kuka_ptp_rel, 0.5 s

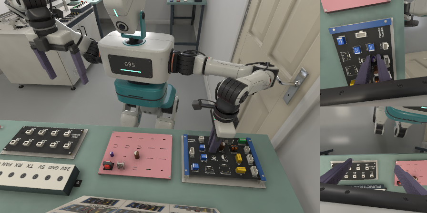R joints 155 36 -114 101 -38 100 -122, 334 -165 241, 0 0 -100, 0 100 0, 128. L joints 106 80 -87 113 -80 106 -45, 368 394 49, 0 0 -100, -98 -17 0, 18. Torso joints 197. Base. Camera 753 302 583, -70 -19 -69, -25 97 -1

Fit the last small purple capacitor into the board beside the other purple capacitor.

R: PTP_REL {A1 -0.03, A2 -0.02, A3 -0.01, A4 -0.08, A5 -0.01, A6 0.03, A7 -0.05}
L: PTP_REL {A1 5.32, A2 -10.68, A3 -0.67, A4 -2.33, A5 5.31, A6 1.70, A7 -2.53}
